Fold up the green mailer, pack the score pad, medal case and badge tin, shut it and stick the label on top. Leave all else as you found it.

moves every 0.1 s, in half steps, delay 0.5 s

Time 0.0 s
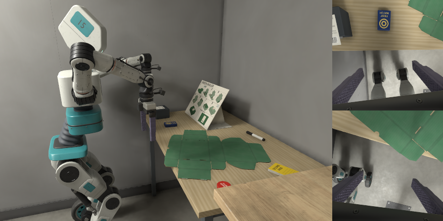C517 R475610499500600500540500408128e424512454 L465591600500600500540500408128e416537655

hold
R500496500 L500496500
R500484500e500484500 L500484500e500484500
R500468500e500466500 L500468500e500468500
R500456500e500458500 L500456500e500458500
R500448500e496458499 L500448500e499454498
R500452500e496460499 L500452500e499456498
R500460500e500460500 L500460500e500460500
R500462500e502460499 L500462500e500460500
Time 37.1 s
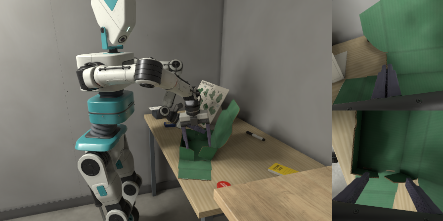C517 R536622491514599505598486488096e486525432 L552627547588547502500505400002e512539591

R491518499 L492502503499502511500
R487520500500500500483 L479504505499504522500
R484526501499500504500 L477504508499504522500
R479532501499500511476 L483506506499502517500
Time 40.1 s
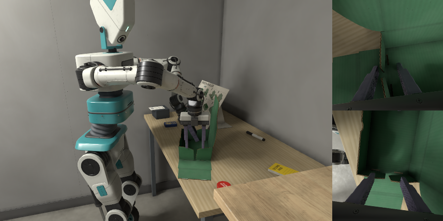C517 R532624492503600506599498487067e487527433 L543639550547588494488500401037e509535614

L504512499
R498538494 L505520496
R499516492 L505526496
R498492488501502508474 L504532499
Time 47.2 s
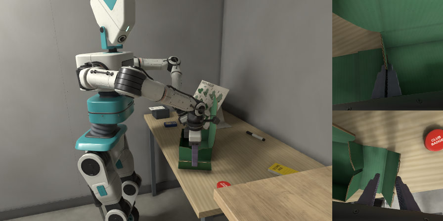C517 R529628467502599515488515402039e473530416 L543640549546589494488500401002e509535614

hold
R504504499500500500486
hold
hold
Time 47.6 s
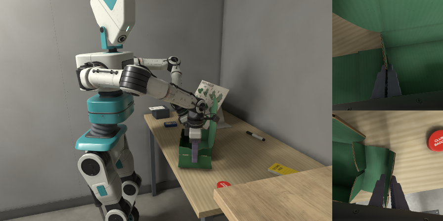C517 R529629469501599510488510401014e477529420 L543640550546589494488500401002e509535614

R503502501
hold
hold
R503494501494500502500
R504482505490500501500
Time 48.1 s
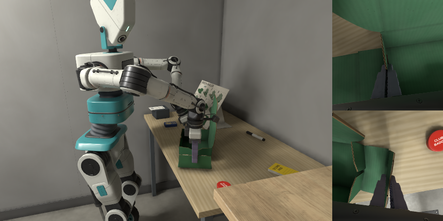C517 R529629470502599511488511401002e477529420 L543640549546589494488500401002e509535614

R504470511488500502500
R506462517486498503500
R506456525486498503500
R508454535486500503500e527462544
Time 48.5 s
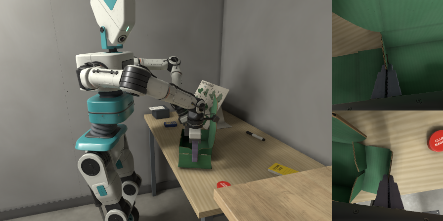C517 R529628470502600510488510401002e477529420 L543640549546589494488500401002e509535614

R508454556484500503500
R509462564476498504500
R510474575470498506500
R510484575470500504511
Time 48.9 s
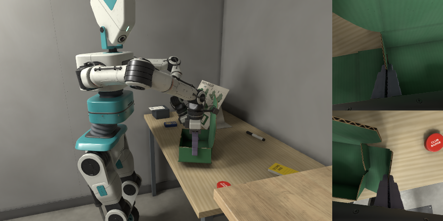C517 R530620473500600499487499401002e481524425 L543640549546589492487498401002e509535614

R508494550482500504500
R504500520494498502500
hold
R503504497504500501507
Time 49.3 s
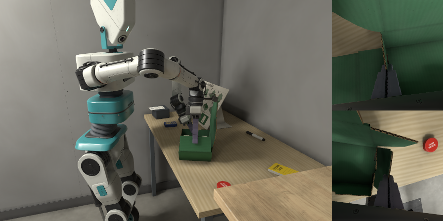C517 R531612486498598481488480403002e491517444 L543640549546588494488499401002e509535614

R503502491510500499500
R501498478516500499500
R498490450523500499500e465486415
R495486422527500497500
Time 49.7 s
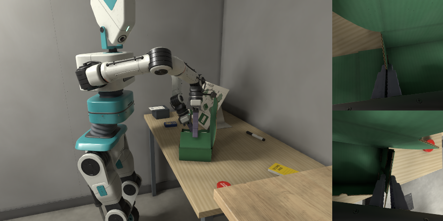C517 R532611493497596472488471405013e495518455 L543640549546588494487500401002e509535613

R492490406527500497500
R490498402527500497492
R492512412525500498500
R494528426523500499500e437528433
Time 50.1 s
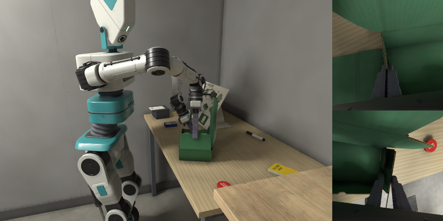C517 R531610489498598480488480403020e493517449 L543640549546588494488500401002e509535613

R497546454517500501500
R502556480513500500500
R503540497
R502514499502500499500
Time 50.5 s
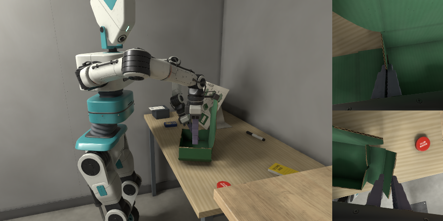C517 R529608467501600503488503401020e474519418 L543640549546588494487500401002e509535613

hold
hold
hold
hold
